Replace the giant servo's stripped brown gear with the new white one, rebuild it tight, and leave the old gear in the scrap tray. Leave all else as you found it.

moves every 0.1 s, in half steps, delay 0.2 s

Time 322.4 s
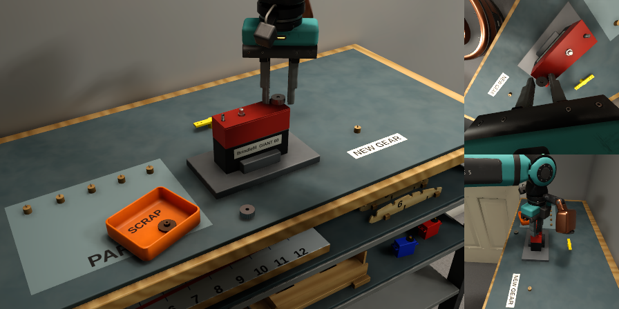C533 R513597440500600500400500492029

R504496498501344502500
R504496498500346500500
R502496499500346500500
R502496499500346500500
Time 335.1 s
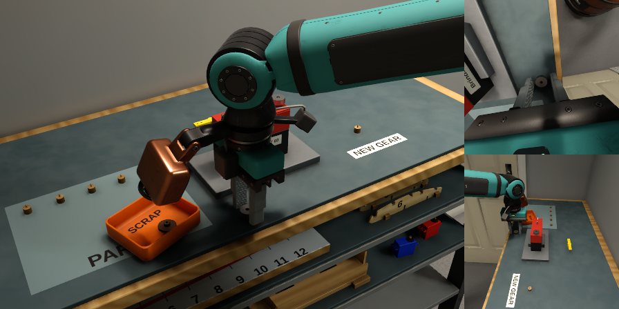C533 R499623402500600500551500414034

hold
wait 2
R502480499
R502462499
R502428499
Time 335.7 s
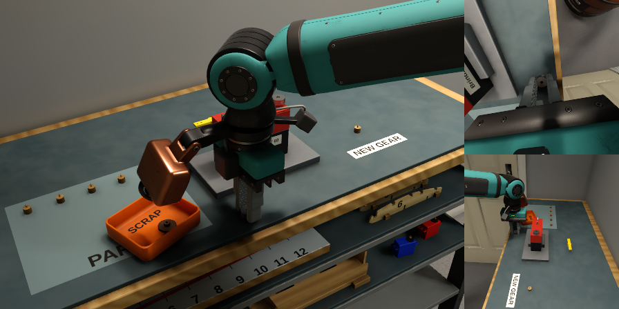C533 R499623401500600500551500414020

R503400501501496502500
R501378506500476500500
R498374514500452500500
R493390527500416500500
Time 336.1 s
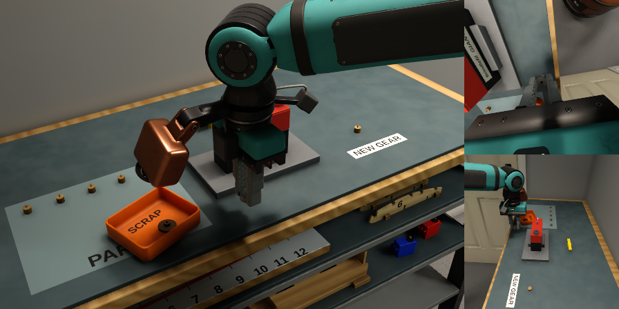C533 R499611402500600500553500415020

R489414540500388500500
R487438550500368500500
R485458555500358500500
R484472558500356500500
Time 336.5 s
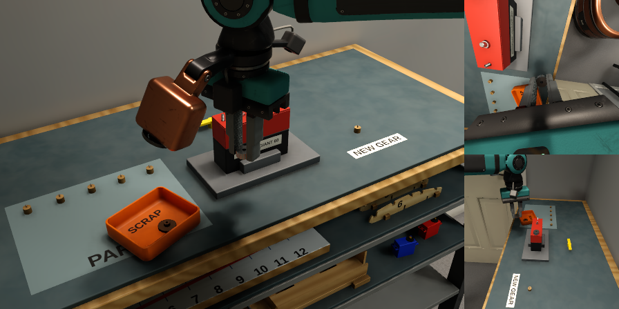C533 R497596407499600500587501450020

R482484561502354499500
R481490566502354499500
R479494569502354499500
R481496570502370499500
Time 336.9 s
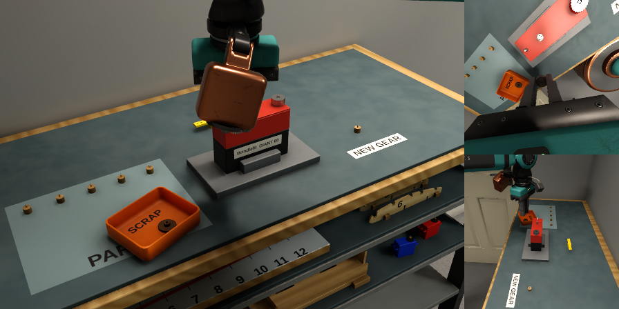C533 R494593416499600500597501524020

R482498563500394500500
R487496548502428499500
R492498532
R497496517
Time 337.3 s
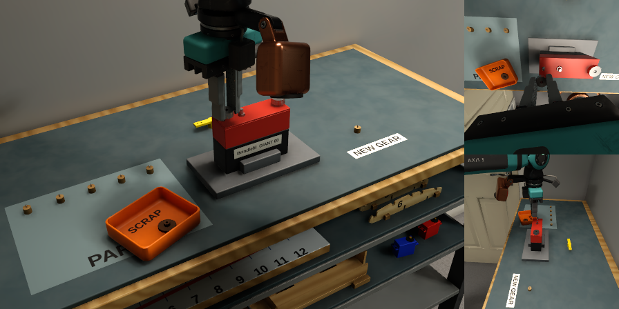C533 R491593426500600500566500575020

R501498506500494500500
hold
hold
R502496499
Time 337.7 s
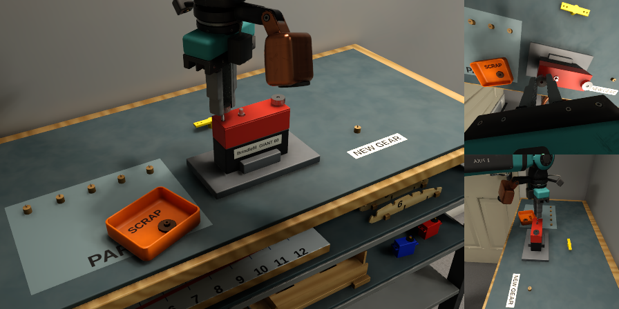C533 R491593428500600500560500580020

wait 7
R504498498
R504500498
R504504498
R502508499
R502512499
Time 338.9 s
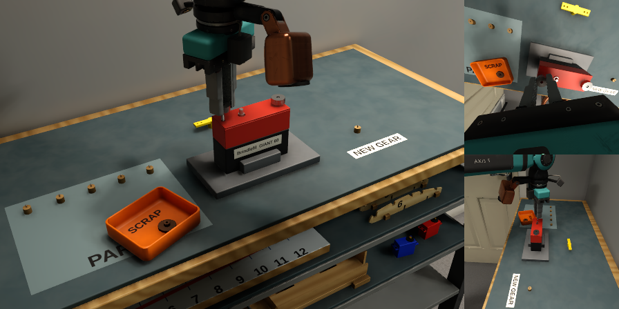C533 R491593428500600500560500580020

R502514499
R502514499
hold
hold
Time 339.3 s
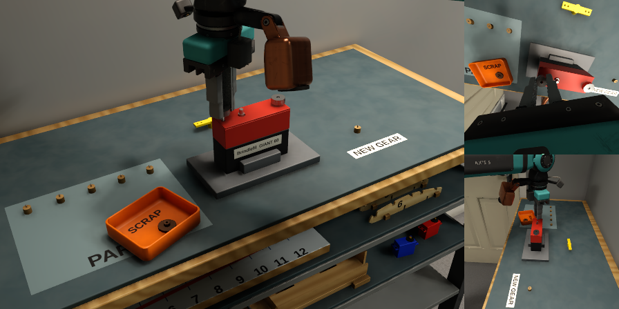C533 R490595428500600500560500580020

R504500498
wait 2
R504500498500520500500
R504500498500544500500
R504500498500584500500
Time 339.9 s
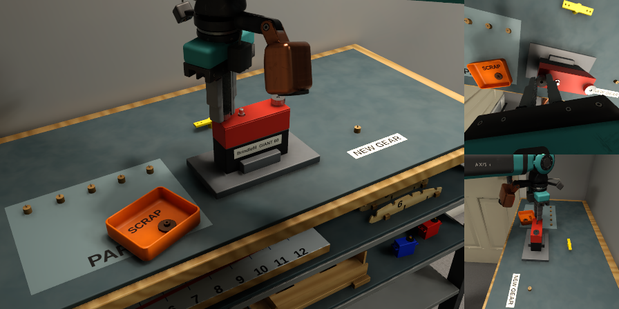C533 R490596428500600500560500580020

R504500498500616500500
R504500498500638500500
R504500498500650500500
R504500498500654500500
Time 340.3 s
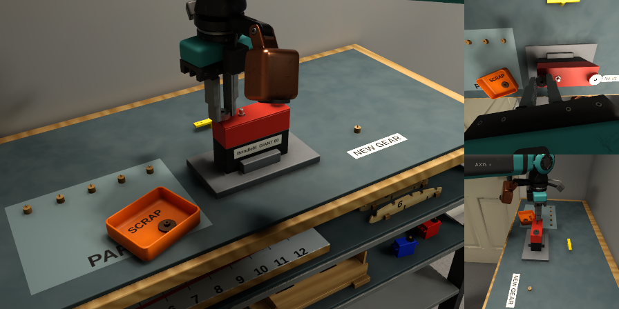C533 R490596428500600500587500549020

R504500498500656500500
R504500498500656500500
R504500498501658502500
R504500498501658502500
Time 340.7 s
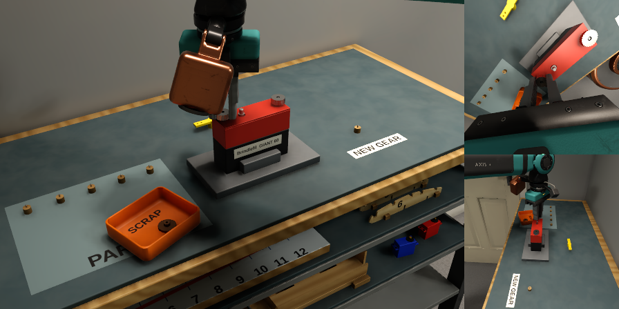C533 R491596428500600500596500472020

R504500498501658502500
R504500498500656500500
R504500498500656500500
R504500498500656500500
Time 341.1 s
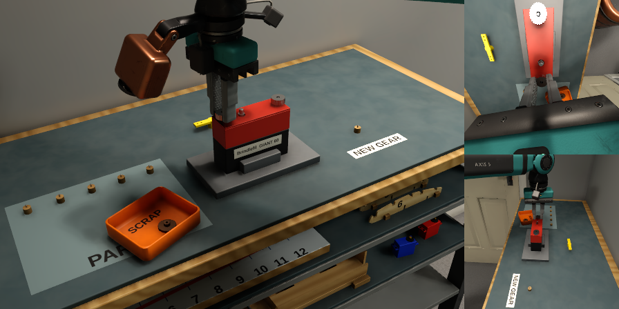C533 R491596428500600500545500411019

R504500498501658502500
R504500498500658500500
R504500498500658500500
R504500498500658500500
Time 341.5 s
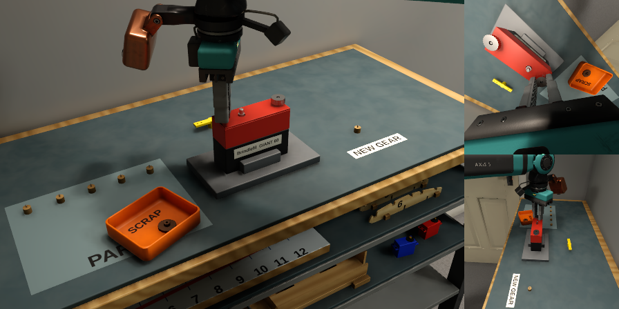C533 R491596428500600500467500406020

R504500498500656500500
R504500498500656500500
R504500498500656500500
R504500498500658500500
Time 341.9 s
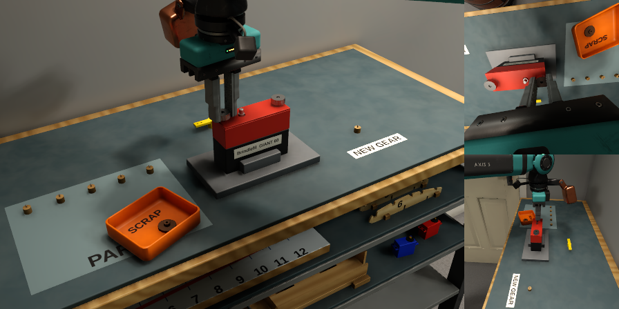C533 R491596428499600500409500460020

R504500498500658500500
R504500498497658499500
R504500498497656499500
R504500498497656499500
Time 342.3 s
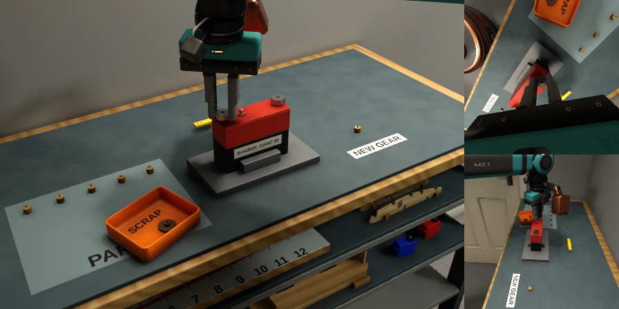C533 R490596428499600501408499539020

R504500498497656499500
R504500498497658499500
R504500498498650501500
R504500498498612501500
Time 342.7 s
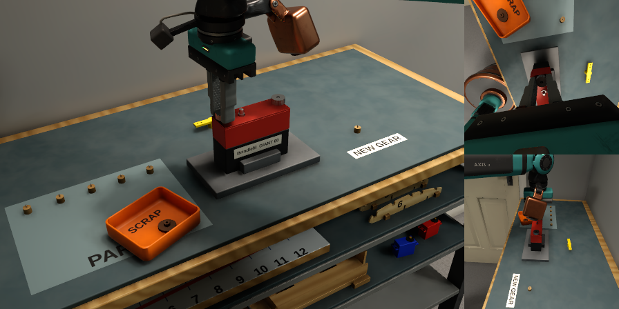C533 R490596428499600501465499594019

R504500498500568500500
hold
hold
hold
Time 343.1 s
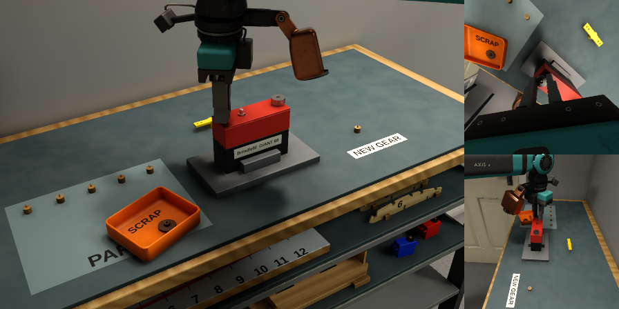C533 R490596428499600501521499598019

hold
R502496499500500500500
hold
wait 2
R504498498497456499510
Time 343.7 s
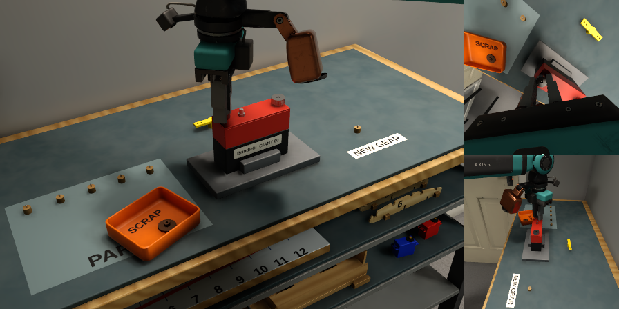C533 R490596428500600501524499597019

R504500498497410499509
R505500498499370498500
R504500498500354500500
R504498498501348502500
R504498498501346502500
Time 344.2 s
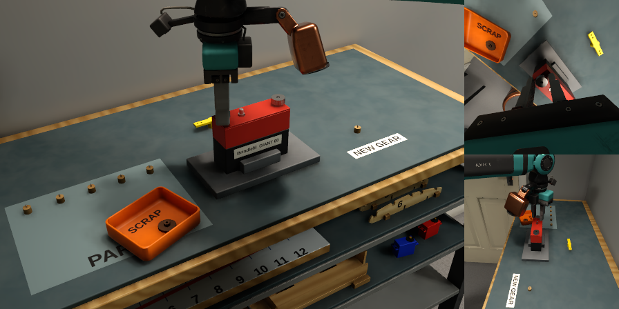C533 R491597428500600500481500598028

R504496498501346502500
R504496498501346502500
R502496499500346500500
R503498501501346502500
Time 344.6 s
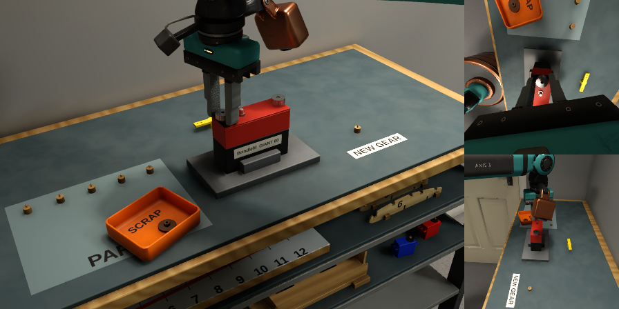C533 R491597428500600500416500554028

R503498501501346502500
R504498498501346502500
R504496498501346502500
R504496498501346502500
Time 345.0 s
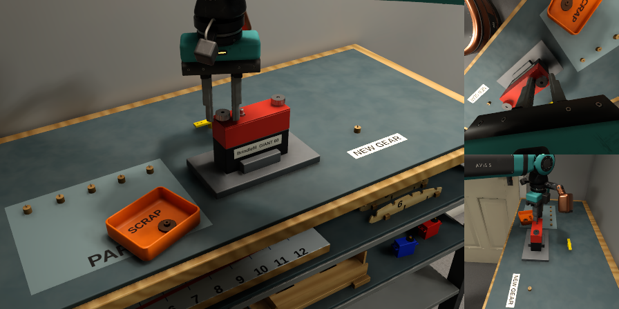C533 R491597428500600499403500477028

R502496499501344502500
R502496499501344502500
R502496499500344500500
R502496499500346500500
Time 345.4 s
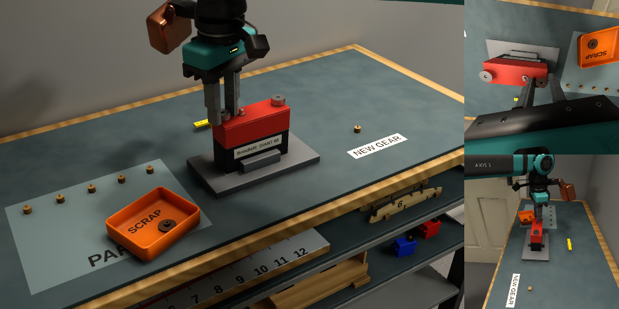C533 R491597428500600500449500414028

R504498498500346500500
R504498498500346500500
R504498498498346501500
R503496501498346501500
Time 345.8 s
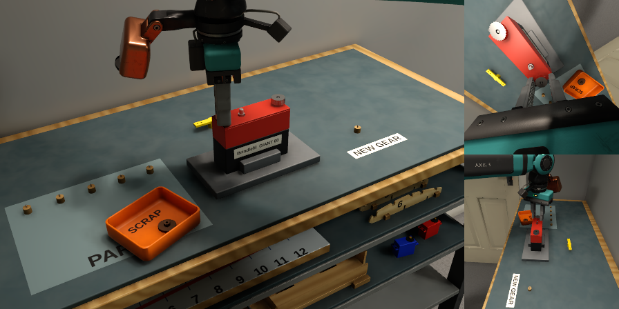C533 R491597428500600500528500404028

R503496501498346501500
R503496501500346500500
R502496499500346500500
R502498499500346500500
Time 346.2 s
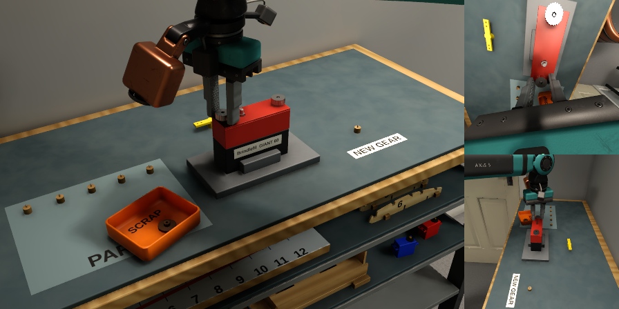C533 R491597428500600500589500454028

R502498499500402500500
R502498499500488500500
R504496498500572500487
R504496498500624500500
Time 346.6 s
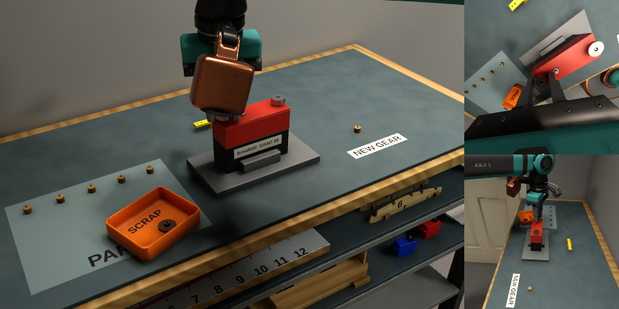C533 R491597428500600500598500522028

R504496498500646500500
R504496498500652500500
R504498498500654500500
R504498498500656500500
